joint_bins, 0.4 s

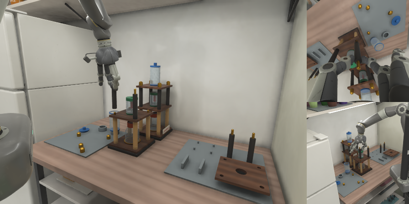R joints -6 19 43 105 -40 61 -45, 490 347 320, 21 6 -98, 3 100 7, 15, tips 0 -20 175, 30 106 171, 0 18 177, -30 95 176. Torso joints 802. Base. Camera 187 -419 417, 56 80 -21, 82 -57 2

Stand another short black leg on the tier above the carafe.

128 130 127 129 127 126 130 1 128 128 128 128 128 128 128 128 128 128 128 128 128 128 128 128
